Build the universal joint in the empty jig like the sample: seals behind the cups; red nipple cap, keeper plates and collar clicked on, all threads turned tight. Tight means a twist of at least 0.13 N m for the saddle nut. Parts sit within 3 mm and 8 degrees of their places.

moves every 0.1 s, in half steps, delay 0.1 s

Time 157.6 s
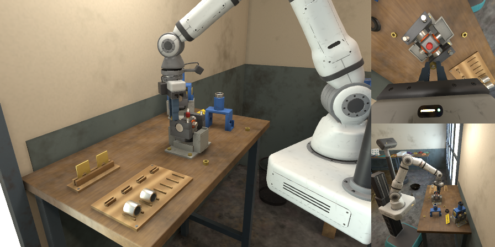C521 R487573447500600500518500402020e563462432

hold
hold
R500498500503476501500
R500498500503438501500
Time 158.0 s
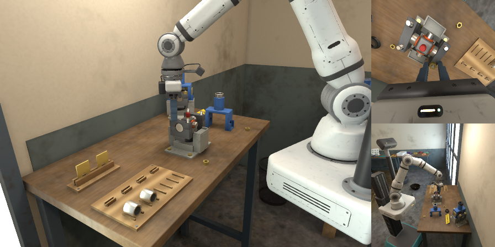C521 R487573447500600499509499400024e563462432

R500500500500414500500
R500500500500406500500
R500500500500406500500
R500500500500408500476
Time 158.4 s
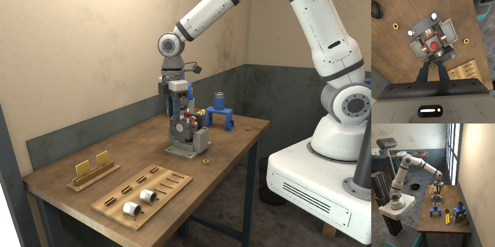C521 R487573447500600500560500420024e563462432

R500500500500432500500
R500500500500468500500
hold
hold
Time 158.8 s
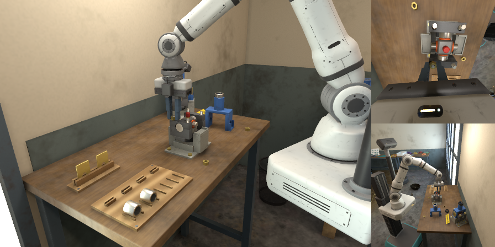C521 R487573447499600500591501458016e563462432

R499498498500528500500
R499498498500568500500
R499500498500578500500
R499498498500560500500
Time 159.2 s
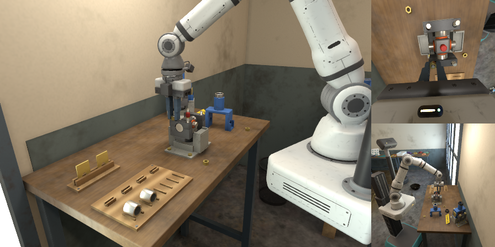C521 R487573447500600500579500438016e563462432

R499498498500544500500
R500498500500540500500
R500498500498540501500
R500498500498540501500
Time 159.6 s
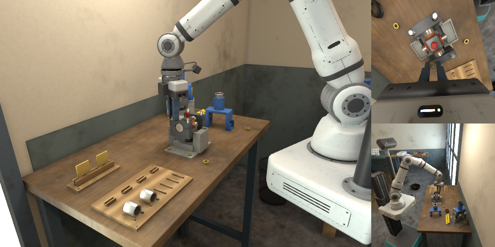C521 R487573447500600500551500414016e563462432

R500498500500530500500
hold
hold
R500500500500504500510
